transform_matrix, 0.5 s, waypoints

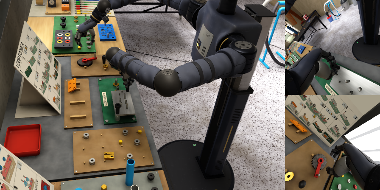R 620 -366 113, 0 0 -100, 99 16 0, 42, tips 15 18 124, 24 75 125, 6 75 125, -10 40 66, -21 39 60. L 449 -18 81, 0 0 -100, 63 77 0, 16, tips 16 -31 124, 24 -62 125, 7 -62 125, -10 -43 56, -22 -42 50. Base. Camera 684 1109 890, -21 -77 -60, -97 21 8
right matrix: -0.157 0.988 0.005 0.620 0.988 0.157 0.000 -0.366 -0.001 0.005 -1.000 0.113; gripper: 0.042; thumb: 0.015 0.018 0.124; index: 0.024 0.075 0.125; middle: 0.006 0.075 0.125; ring: -0.010 0.040 0.066; little: -0.021 0.039 0.060
left matrix: -0.774 0.634 -0.001 0.449 0.634 0.774 -0.001 -0.018 0.000 -0.001 -1.000 0.081; gripper: 0.016; thumb: 0.016 -0.031 0.124; index: 0.024 -0.062 0.125; middle: 0.007 -0.062 0.125; ring: -0.010 -0.043 0.056; little: -0.022 -0.042 0.050
base: 0.000 0.000 0.000

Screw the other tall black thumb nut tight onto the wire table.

right matrix: -0.158 0.987 0.004 0.620 0.987 0.158 0.001 -0.367 0.000 0.004 -1.000 0.112; gripper: 0.041; middle: 0.006 0.076 0.125; ring: -0.010 0.041 0.065
left matrix: 0.218 0.976 0.003 0.449 0.976 -0.218 0.001 -0.018 0.002 0.003 -1.000 0.081; gripper: 0.001; thumb: 0.016 -0.051 0.117; index: 0.022 -0.053 0.122; middle: 0.006 -0.051 0.121; ring: -0.010 -0.042 0.056; little: -0.022 -0.042 0.051
